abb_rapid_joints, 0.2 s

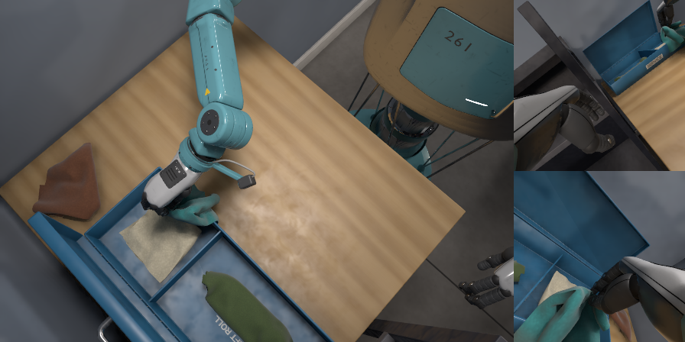R joints 52 50 -59 97 14 -71 75, 584 -347 979, 23 -11 -97, 87 -42 26, 0, tips 16 37 124, 22 52 126, 4 51 126. L joints 66 70 -89 137 20 -51 77, 408 193 1003, 16 -19 -97, -95 24 -20, 41, tips 15 -19 124, 21 -75 125, 4 -75 125. Torso joints 389. Base. Camera 646 -116 1773, -25 -15 -96, -52 86 1
T_ROB_R: MoveAbsJ [51.9,49.6,-59.4,97.1,14.4,-71.4,75.2], vmax, fine, tool0;
T_ROB_R: g_MoveTo 0.0;
T_ROB_R: Set_thumb [15.6,37.3,124.2];
T_ROB_R: Set_index [22.1,51.5,125.7];
T_ROB_R: Set_middle [3.9,51.0,125.5];
T_ROB_L: MoveAbsJ [66.0,70.0,-88.8,137.1,19.9,-51.3,77.0], vmax, fine, tool0;
T_ROB_L: g_MoveTo 41.0;
T_ROB_L: Set_thumb [14.6,-18.7,124.1];
T_ROB_L: Set_index [21.5,-74.6,125.2];
T_ROB_L: Set_middle [3.7,-74.8,125.2];
Set_torso [389.1];
Set_base [0.0,0.0,0.0];

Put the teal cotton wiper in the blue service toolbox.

T_ROB_R: MoveAbsJ [52.8,47.6,-59.4,92.5,14.3,-69.0,73.9], vmax, fine, tool0;
T_ROB_R: Set_thumb [17.1,53.8,118.2];
T_ROB_R: Set_index [20.2,39.8,120.9];
T_ROB_R: Set_middle [4.4,45.5,122.5];
T_ROB_L: g_MoveTo 41.3;
T_ROB_L: Set_thumb [14.7,-18.4,124.1];
T_ROB_L: Set_index [21.4,-74.7,125.2];
T_ROB_L: Set_middle [3.8,-74.9,125.1];
Set_base [-0.1,0.0,0.0];
